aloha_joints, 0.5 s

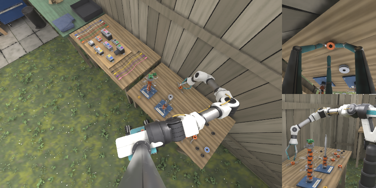R joints 22 86 -53 71 -68 52 4, 427 -614 58, 18 15 -97, -85 51 -8, 52, tips 0 -32 199, 28 16 199, -28 16 200. Torso joints 384. Base. Camera 46 -28 1163, 35 -9 -93, -27 -96 -1
[0.386, 1.503, -0.918, 1.244, -1.190, 0.910, 0.067, 0.29, 0.000, -0.032, 0.199, 0.028, 0.016, 0.199, -0.028, 0.016, 0.200, 0.384, 0.000, 0.000, 0.000]

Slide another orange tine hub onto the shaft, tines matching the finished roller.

[0.362, 1.436, -0.935, 1.192, -1.201, 0.858, 0.060, 0.24, 0.000, -0.031, 0.199, 0.026, 0.015, 0.199, -0.026, 0.015, 0.200, 0.384, 0.000, 0.000, 0.000]
